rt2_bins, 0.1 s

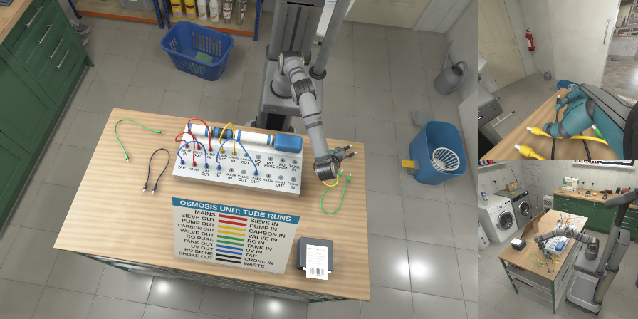R 403 222 85, -70 -24 -67, -28 96 -5, 17, tips 13 19 105, 13 61 105, 5 37 63. Base. Camera 1069 -107 1191, -45 -5 -89, -14 99 2

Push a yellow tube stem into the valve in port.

0 126 127 122 128 128 128 199 128 128 128 128 128 128 128 128 128 128 128 128
